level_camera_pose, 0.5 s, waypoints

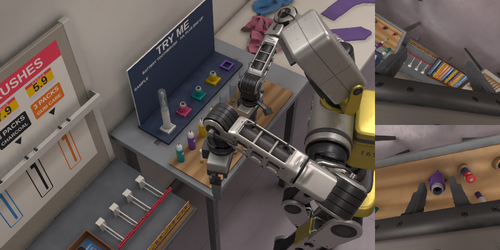R 116 1465 1191, 0 100 0, -57 0 -82, 44. L 6 1038 683, 0 100 0, -27 0 -96, 110. Base. Camera 1514, -6 77 63, 100 8 0
R529866548500600500443500418044 L501759421500600500473500404110 B500500500

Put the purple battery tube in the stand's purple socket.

R529865548500600500442500418024
